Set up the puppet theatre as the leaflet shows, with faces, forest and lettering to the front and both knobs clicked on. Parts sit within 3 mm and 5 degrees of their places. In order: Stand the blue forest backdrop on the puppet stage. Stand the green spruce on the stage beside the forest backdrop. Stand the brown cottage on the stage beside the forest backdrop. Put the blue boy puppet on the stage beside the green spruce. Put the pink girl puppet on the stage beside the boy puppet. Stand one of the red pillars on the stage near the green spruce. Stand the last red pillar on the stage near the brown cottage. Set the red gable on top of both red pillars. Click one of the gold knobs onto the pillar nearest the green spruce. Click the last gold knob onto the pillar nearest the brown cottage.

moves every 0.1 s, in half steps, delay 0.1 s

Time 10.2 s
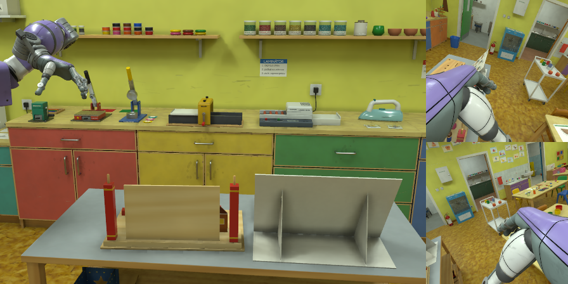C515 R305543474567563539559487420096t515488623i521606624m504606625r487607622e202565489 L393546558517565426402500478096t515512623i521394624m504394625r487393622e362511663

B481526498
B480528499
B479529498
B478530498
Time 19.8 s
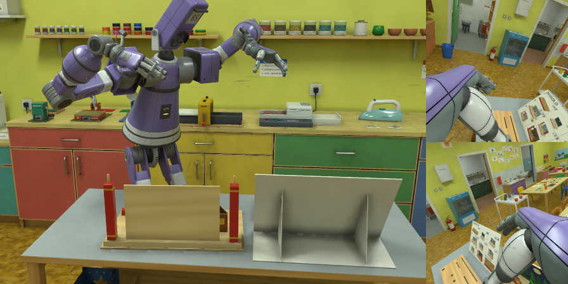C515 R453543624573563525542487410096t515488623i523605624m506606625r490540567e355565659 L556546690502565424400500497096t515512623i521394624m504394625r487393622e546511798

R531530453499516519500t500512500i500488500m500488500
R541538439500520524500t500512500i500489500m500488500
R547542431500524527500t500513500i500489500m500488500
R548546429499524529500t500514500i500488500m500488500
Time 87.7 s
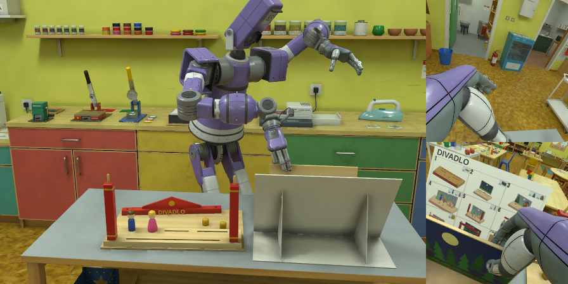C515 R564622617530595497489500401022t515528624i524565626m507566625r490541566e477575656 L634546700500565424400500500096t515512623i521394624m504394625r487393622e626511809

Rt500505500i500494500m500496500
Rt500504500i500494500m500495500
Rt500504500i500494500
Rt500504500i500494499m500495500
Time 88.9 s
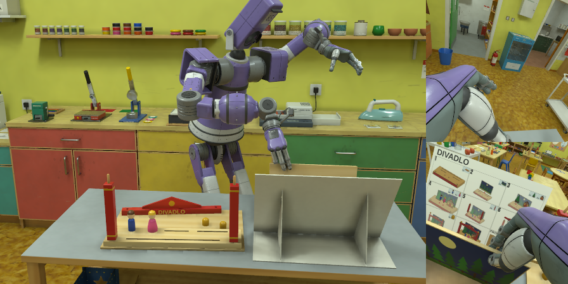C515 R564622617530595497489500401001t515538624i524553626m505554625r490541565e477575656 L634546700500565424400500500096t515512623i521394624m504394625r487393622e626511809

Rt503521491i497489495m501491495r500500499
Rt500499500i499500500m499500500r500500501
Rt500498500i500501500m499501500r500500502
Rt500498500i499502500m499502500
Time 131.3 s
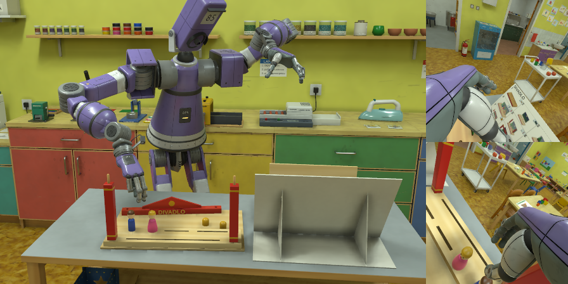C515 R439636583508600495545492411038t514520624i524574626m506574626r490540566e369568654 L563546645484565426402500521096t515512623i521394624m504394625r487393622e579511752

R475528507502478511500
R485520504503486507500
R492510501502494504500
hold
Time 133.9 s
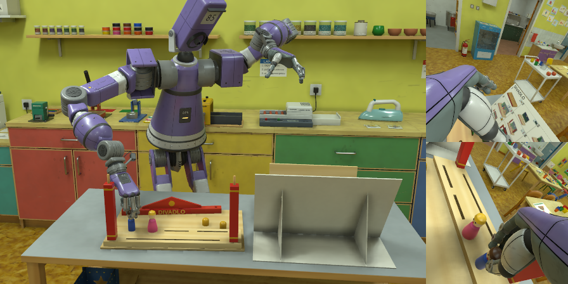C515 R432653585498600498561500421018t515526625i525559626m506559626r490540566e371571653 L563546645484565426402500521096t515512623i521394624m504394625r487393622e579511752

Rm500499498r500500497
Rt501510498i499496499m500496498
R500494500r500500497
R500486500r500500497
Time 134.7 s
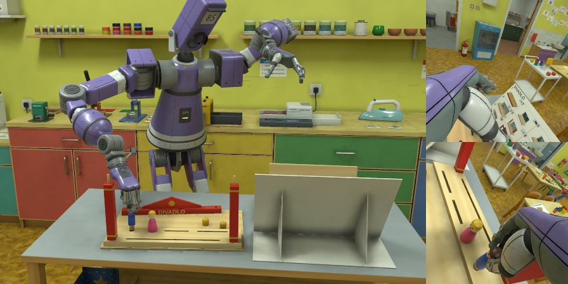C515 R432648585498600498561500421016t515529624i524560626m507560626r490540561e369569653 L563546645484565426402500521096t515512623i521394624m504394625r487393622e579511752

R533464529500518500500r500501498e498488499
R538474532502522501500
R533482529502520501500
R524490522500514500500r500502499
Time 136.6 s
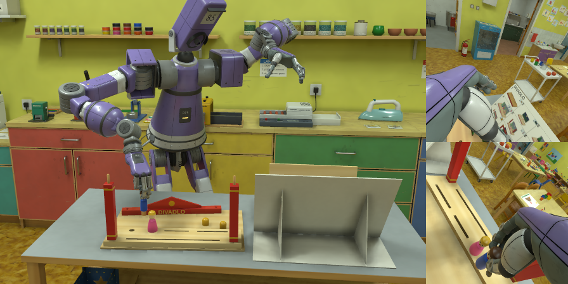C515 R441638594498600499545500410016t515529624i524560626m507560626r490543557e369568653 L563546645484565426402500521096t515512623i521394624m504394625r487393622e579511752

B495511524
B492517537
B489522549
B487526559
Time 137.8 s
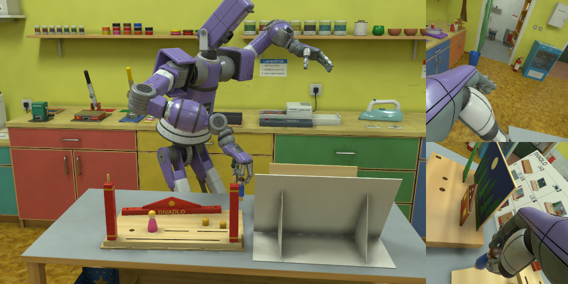C515 R529639629498600498581500442016t515529624i524560626m507560626r490543557e438568647 L613546731520565427404500473096t515512623i521394624m504394625r487393622e576511833

B490520546
B493514532
B496509521
B498504508
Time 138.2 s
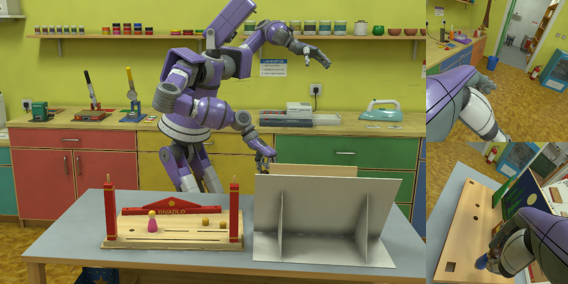C515 R551638647499600497589500454016t515529624i524560626m507560626r490543557e458568652 L619546760531565431409500460096t515512623i521394624m504394625r487393622e568511856

hold
hold
hold
hold
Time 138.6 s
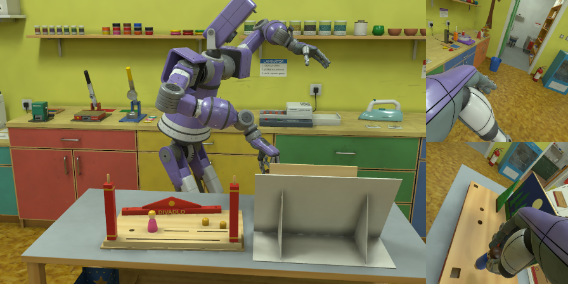C515 R552639649499600497589500455016t515529624i524560626m507560626r490543557e459568652 L619546762532565431409500458096t515512623i521394624m504394625r487393622e567511858

hold
R517500497500504500500
R536500494500510500500
R559500490500518500500t502508498m499496499
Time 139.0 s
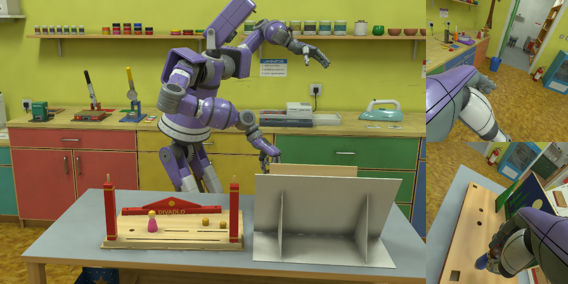C515 R555639648499600498588500453016t515529624i524560626m507560626r490543557e461568652 L619546762532565431409500458096t515512623i521394624m504394625r487393622e567511858

R578500487501522498500
R594500486503526500500
R599500485503528500500
R602500484501530498500
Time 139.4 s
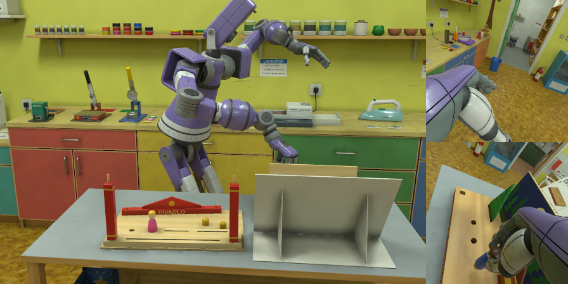C515 R570639646499600499581501441016t516529624i524560626m506560626r490543557e477573653 L619546762532565431409500458096t515512623i521394624m504394625r487393622e567511858

R600502483500530500500
R592504485500528500500t499508498
R585506487500524497500
R561514490498518499500
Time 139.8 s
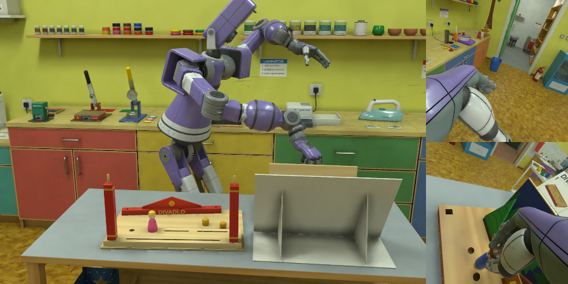C515 R594640643499600502564502423016t516529624i524560626m506560626r490543557e501576660 L619546762532565431409500458096t515512623i521394624m504394625r487393622e567511858

R539518494498512499500
R518520496
R507516497
R501510498
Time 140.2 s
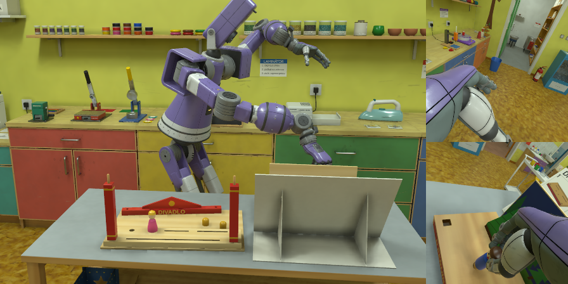C515 R601643641499600501558502419016t515529624i524560626m506560626r490543557e513578668 L619546762532565431409500458096t515512623i521394624m504394625r487393622e567511858

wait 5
R498500499
hold
hold
hold
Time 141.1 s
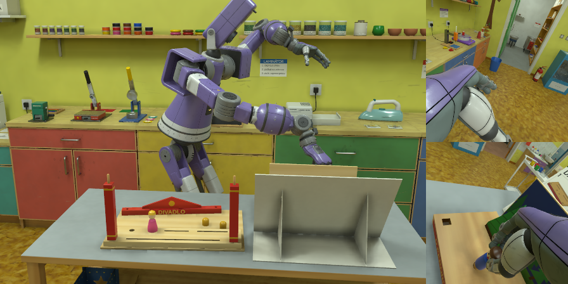C515 R601644641499600501558501419016t515529624i524560626m506560626r490543557e513579668 L619546762532565431409500458096t515512623i521394624m504394625r487393622e567511858

hold
R500502500497498500500
R500506500
R502508501497496500500
R503508500
R500506500
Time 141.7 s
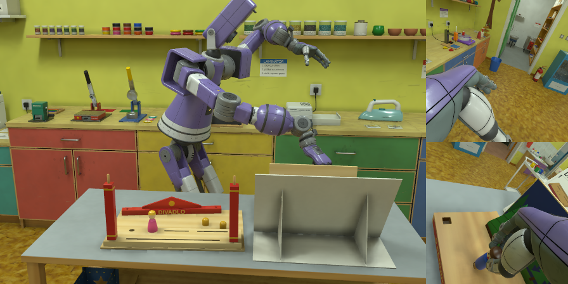C515 R601645641499600499560500420016t515529624i524560626m506560626r490543557e513579668 L619546762532565431409500458096t515512623i521394624m504394625r487393622e567511858

R500504500498500499500
R500504500
hold
hold
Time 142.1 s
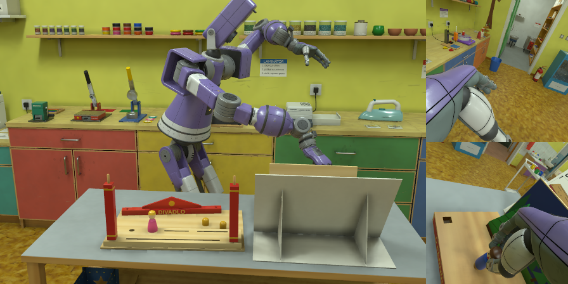C515 R601646641500600498560499420016t515529624i524560626m506560626r490543557e513580669 L619546762532565431409500458096t515512623i521394624m504394625r487393622e567511858

hold
R500502500t499507498i499495498
R500504500
R500508500
R500510500
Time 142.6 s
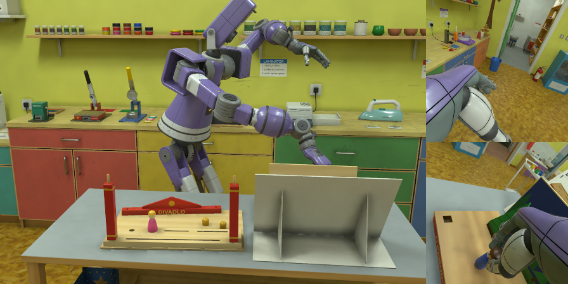C515 R601647641500600498560499420016t514529624i524560625m506560626r490543557e513580669 L619546762532565431409500458096t515512623i521394624m504394625r487393622e567511858

R502512501499498502500
R502510501
R500508500
R498506499t501506499i500497499m500497499
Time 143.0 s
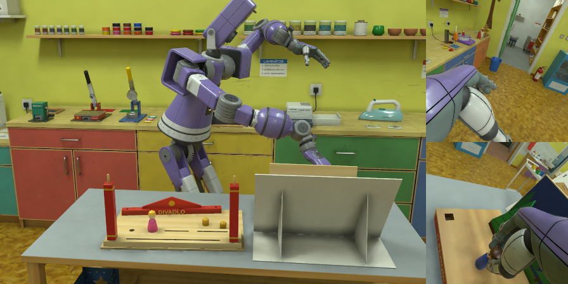C515 R601649641499600498561499421016t514529624i524560625m506560626r490543557e514581670 L619546762532565431409500458096t515512623i521394624m504394625r487393622e567511858

Rt500502500i500499500m500499500
Rt500499500i500501500m500501500
Rt500499500
Rt500498500i500502500m500502500
Rt500498500i500503500m500503500
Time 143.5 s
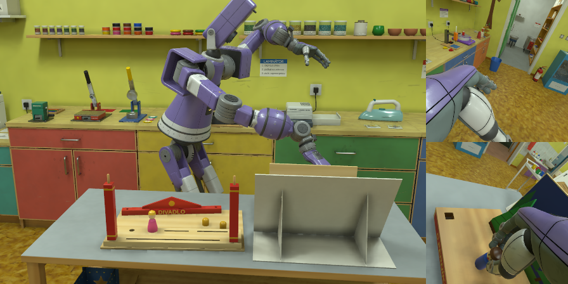C515 R601650641499600498561499421019t514527624i524561626m506561626r490543557e514581670 L619546762532565431409500458096t515512623i521394624m504394625r487393622e567511858

Rt500495500i500507500m500507500r500499501
Ri500508500m500509499r500498505
Rt501498500r500499505
Rm500503499r500499506
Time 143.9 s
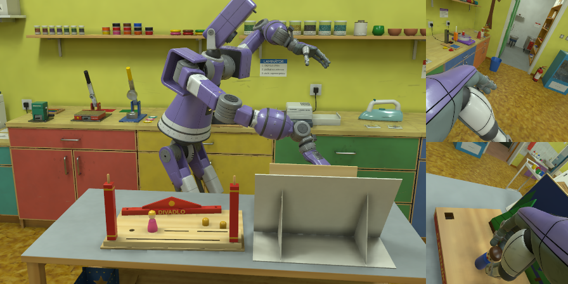C515 R601650641499600498561499421029t514523624i524567626m506567626r490542558e514581670 L619546762532565431409500458096t515512623i521394624m504394625r487393622e567511858

Rr500499505
hold
hold
R500494500
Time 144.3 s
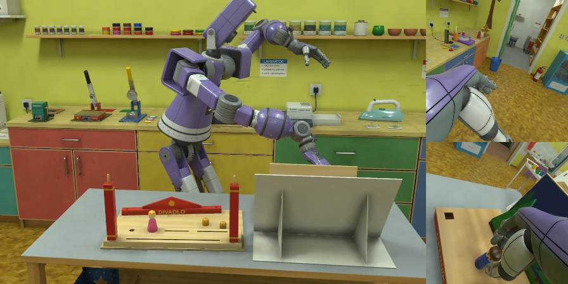C515 R601650641499600498561499421032t515523624i524570626m506570625r490540565e514581670 L619546762532565431409500458096t515512623i521394624m504394625r487393622e567511858

R500484500
R497466500498498499500
R490450500498496496500t500498500i500503500m501503500
R475438497495490494500t500497500i500504500
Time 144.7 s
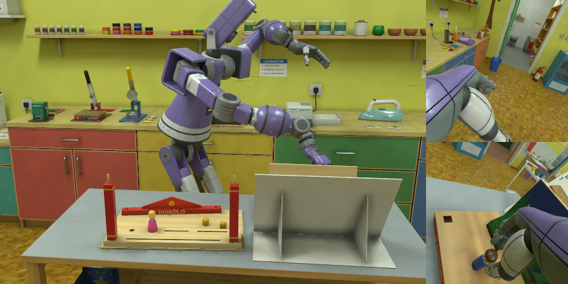C515 R601645641500600497562498421032t515523624i524570626m506570625r490540566e513580668 L619546762532565431409500458096t515512623i521394624m504394625r487393622e567511858

R457430494490484490500m500503500
R441428493486478485500
R430430494484474481500
R426432494483472483500
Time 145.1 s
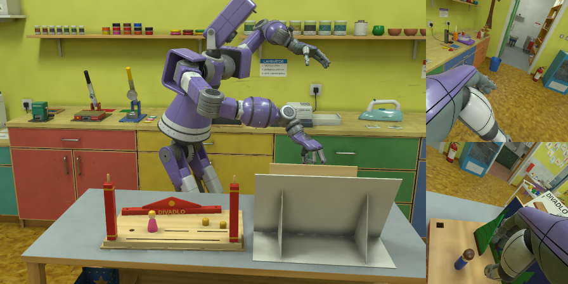C515 R591630639510599489571485431038t515520624i524574626m506574625r490540566e497574658 L619546762532565431409500458096t515512623i521394624m504394625r487393622e567511858

R426432494483472483500
R431436493484474481500
R436442493484476484500
R450456494488480489500
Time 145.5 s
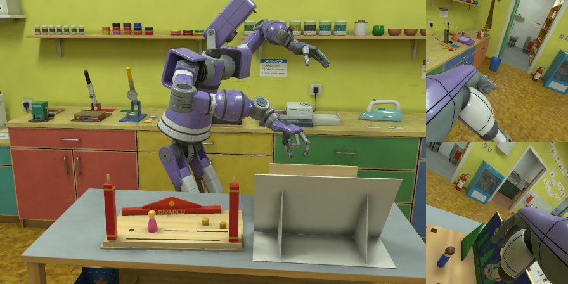C515 R577616638525595480579468447038t515520624i524574626m506574625r490540566e471568652 L619546762532565431409500458096t515512623i521394624m504394625r487393622e567511858

R466468496493486493500
R484486498496492495500
hold
hold
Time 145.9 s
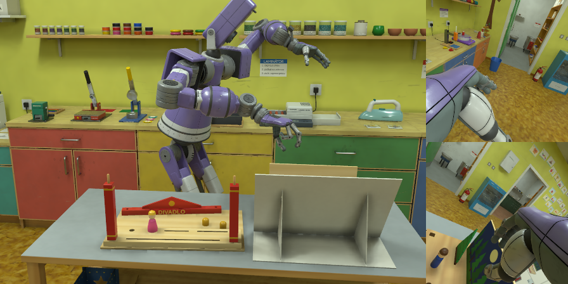C515 R570609637534591477582459459039t515520624i524574626m506574625r490540566e459564652 L619546762532565431409500458096t515512623i521394624m504394625r487393622e567511858

hold
R511506498503504502500
R524514500505508506500
R539530504507514510500
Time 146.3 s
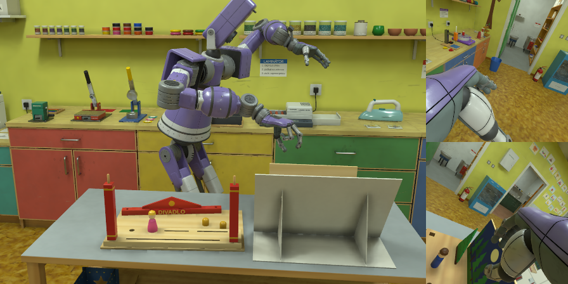C515 R571610637532592478581461456039t515520624i524574626m506574625r490540566e460565652 L619546762532565431409500458096t515512623i521394624m504394625r487393622e567511858

R553548506512518514500
R559560507516522516500
R563568508517526517500e606522514
R565570509516526519500
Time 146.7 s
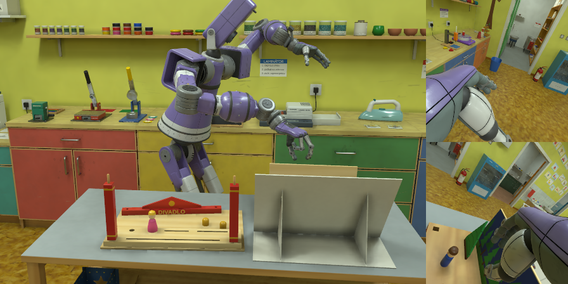C515 R582621638519597484577475442039t515520624i524574626m506574625r490540566e477569652 L619546762532565431409500458096t515512623i521394624m504394625r487393622e567511858

R565568509514526518500
R563570508514524518500
R559566507514522515500
R543558506512518511500
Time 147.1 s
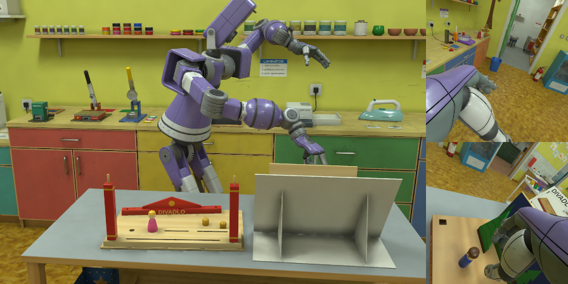C515 R596637641503600494567493426039t515520624i524574626m506574625r490540566e501574660 L619546762532565431409500458096t515512623i521394624m504394625r487393622e567511858

R529552504507512507500
R514540500502506504500
R504532501
R500522500
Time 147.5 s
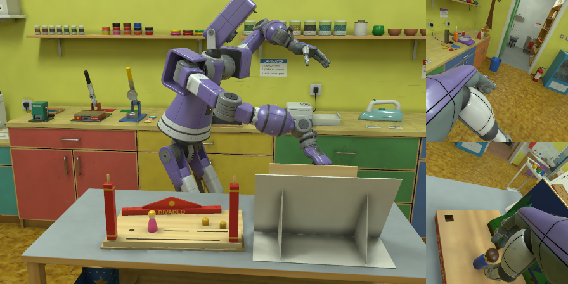C515 R601646642497600498561500421039t515520624i524574626m506574625r490540566e514579669 L619546762532565431409500458096t515512623i521394624m504394625r487393622e567511858

R498516499
hold
R500502500
hold
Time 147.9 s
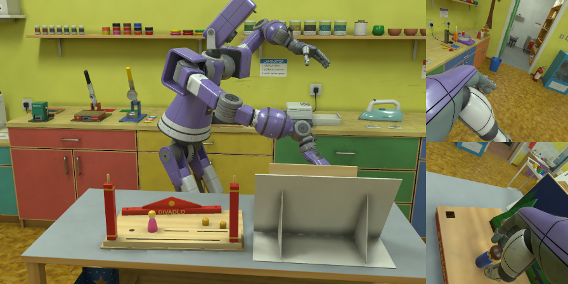C515 R601650641498600498561500421039t515520624i524574626m506574625r490540566e515581670 L619546762532565431409500458096t515512623i521394624m504394625r487393622e567511858

hold
Rt500506500i500494500m500495500
hold
Rt500506500i500494500
Rt500505500i500494500m500495500
Rt500504500i500494500m500495500
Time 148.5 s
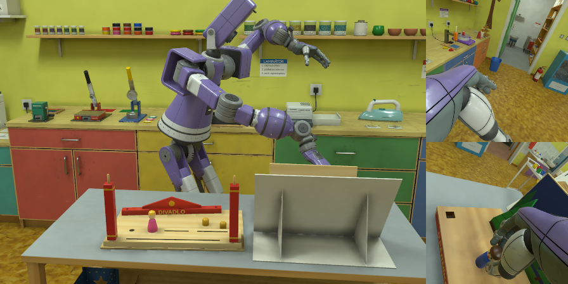C515 R601650641498600498561500421027t515526624i524568626m506569625r490540566e515581670 L619546762532565431409500458096t515512623i521394624m504394625r487393622e567511858

Rt500504500i500494500
Rt500504500i500494500m500495500
Rt500504500m500495500
Rt500499500i499499499
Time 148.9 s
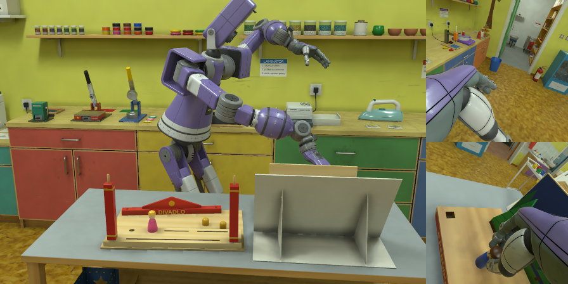C515 R601650641498600498561500421018t515529625i524562626m506563625r490540566e515581670 L619546762532565431409500458096t515512623i521394624m504394625r487393622e567511858

Rt500503499i499496499m500500499
Rt501508498i499495499m500499499r500500499
Rt501510498r500500497
R500500500500504500500t501507499
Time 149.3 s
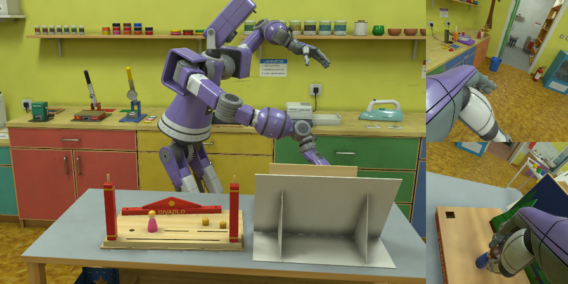C515 R601650641498600498561500421017t515530625i524561626m506562625r490540565e515581670 L619546762532565431409500458096t515512623i521394624m504394625r487393622e567511858

R500500500500508500500r500500497
R502500501500512500500i499495498m500498499r500500497
R502500501500516500500t501506498
R500500500500518500500t501507498r500501498
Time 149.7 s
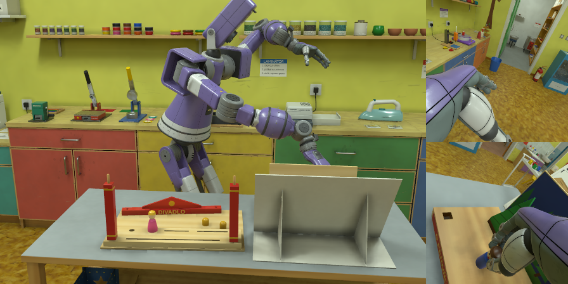C515 R601650642498600498555500417016t515530625i524561626m506562625r490540561e516581671 L619546762532565431409500458096t515512623i521394624m504394625r487393622e567511858

R500500500500514500500
R500500500500508500500t500503500i499498500m500499500
R500500500500504500500t500500501i500499500m500499500r500499501
Rt500499500i500501500m500501500
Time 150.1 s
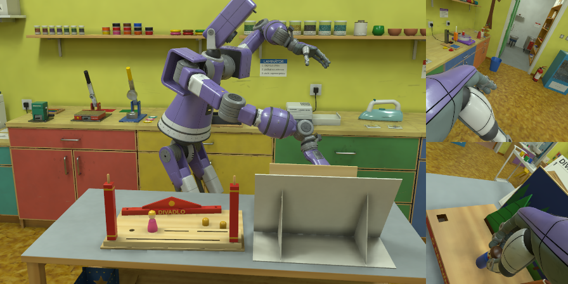C515 R601650642498600498548500412017t514530625i524561626m506562625r490541560e518581673 L619546762532565431409500458096t515512623i521394624m504394625r487393622e567511858

Rt500498500i500502500m500502500
Ri500503500m500503500
Rt500497500i500503500m500503500
Rt500494499i500508499m500507500r500500502
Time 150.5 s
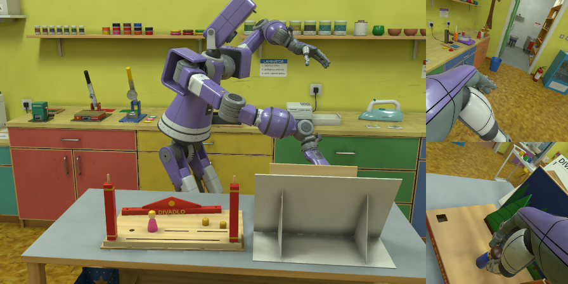C515 R601650642498600499547500412021t514528625i524564626m506565625r490540561e518581673 L619546762532565431409500458096t515512623i521394624m504394625r487393622e567511858

Rt501495499m500505500r500500503
Rr500500504
Rt501500500i499501500r500500503
hold
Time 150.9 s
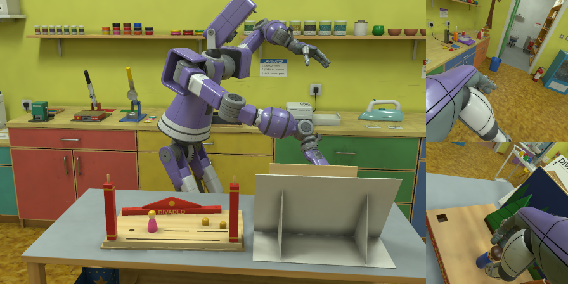C515 R601650642498600499547500412033t515523624i524571625m506570625r490540564e518581673 L619546762532565431409500458096t515512623i521394624m504394625r487393622e567511858

Rr500500501
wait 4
R500492500
R500482500
R497466498498498499500
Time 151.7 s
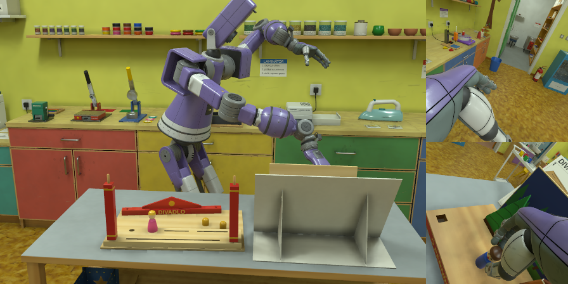C515 R601649642497600498547500412031t515523624i523570625m506570625r490540566e518581673 L619546762532565431409500458096t515512623i521394624m504394625r487393622e567511858

R492452494497496498500t500497500i500503500m500503500
R479438488493492495500t500496500i500504500m500504500
R467428481490484490500
R451430475486478485500
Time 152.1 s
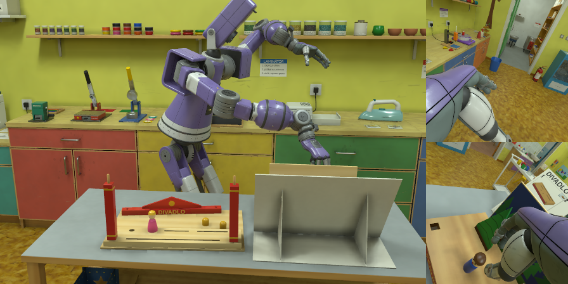C515 R598637639501600494552494415037t515521624i523573625m506573625r490540566e512576666 L619546762532565431409500458096t515512623i521394624m504394625r487393622e567511858

R442430468483476483500
R437428465481474482500
R439430469481474482500
R442430468480474483500
